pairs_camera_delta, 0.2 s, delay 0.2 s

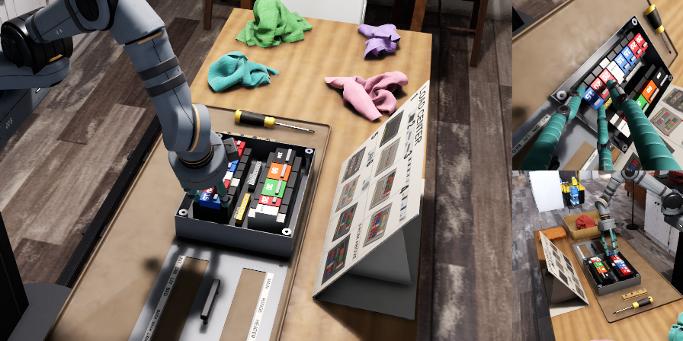R -89 43 1337, 8 38 92, 21 -91 35, 51. Base. Camera 1837, 3 -76 -65

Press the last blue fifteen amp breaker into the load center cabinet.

position x=+0 y=+7 z=+6 grip=-39
